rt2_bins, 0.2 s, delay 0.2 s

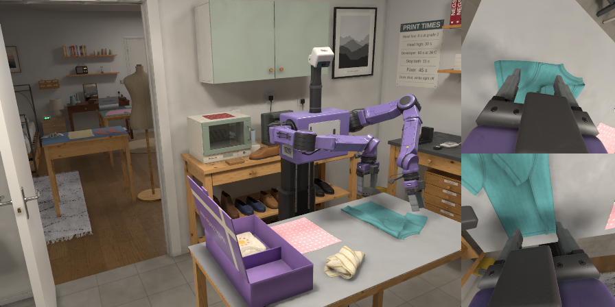R 391 47 149, 1 0 -100, 2 -100 0, 70. L 568 180 85, 37 -1 -93, 37 -92 15, 70. Base. Camera 1583 -1155 786, -88 38 -27, 41 91 -5

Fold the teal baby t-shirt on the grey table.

0 128 128 128 128 128 128 64 118 143 132 125 149 128 65 128 128 128
